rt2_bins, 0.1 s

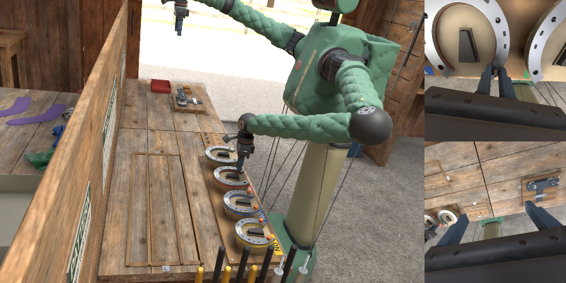R 755 -268 1370, 0 0 -100, 0 -100 0, 110. L 504 332 933, 0 0 -100, -20 -98 0, 15. Base. Camera 977 1530 1664, -24 -86 -44, -97 19 15

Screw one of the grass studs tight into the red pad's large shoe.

0 128 128 128 128 128 128 0 128 128 128 128 128 127 190 128 128 128
